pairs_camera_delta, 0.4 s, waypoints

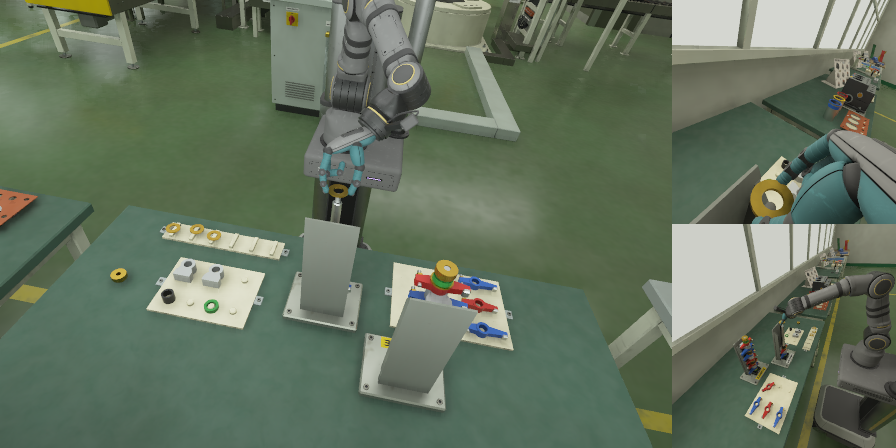R 5 -65 660, -10 97 23, -99 -8 -9, 20, tips 13 16 105, 13 61 105, 6 37 58. Base. Camera 721, 10 -74 -66

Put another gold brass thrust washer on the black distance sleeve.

position x=-1 y=+17 z=+13 grip=-15 thumb thumb_x=+1 thumb_y=+4 thumb_z=-1 index index_x=+1 index_y=-4 index_z=-1 middle middle_x=+0 middle_y=+0 middle_z=+0 | base forward=+0 left=+0 turn_left=+0.0
